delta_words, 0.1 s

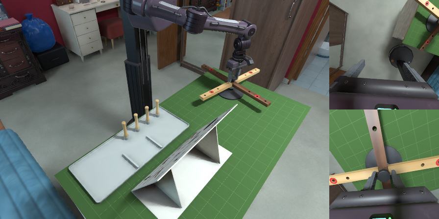R 392 663 1011, 0 100 0, -87 -1 -50, 42. L 395 401 1462, 0 100 0, -49 0 -87, 110. Base. Camera 761, 0 67 75, 100 0 0

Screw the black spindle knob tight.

R right 0 ccw 7 L right 0 tipaway 0 B500500500
